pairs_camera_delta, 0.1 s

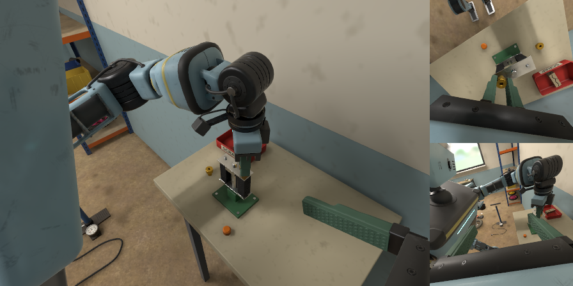R 60 98 209, -66 -20 73, 71 -51 49, 110. L 65 51 520, 7 74 67, 0 -67 74, 19. Base. Camera 541, -7 -74 -67

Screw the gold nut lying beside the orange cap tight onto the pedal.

R: position x=+0 y=+0 z=+0 | L: grip=+14
